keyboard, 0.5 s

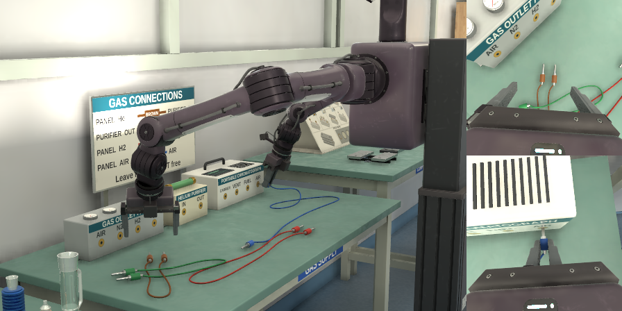R 120 519 2354, -35 91 22, 53 0 85, 14. L -206 474 1611, -5 91 42, 99 0 12, 110. Base. Camera 1307, 0 17 98, 100 0 0

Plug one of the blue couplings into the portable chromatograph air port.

R> a19 r1 w12 x14 B 0 0 -0.1
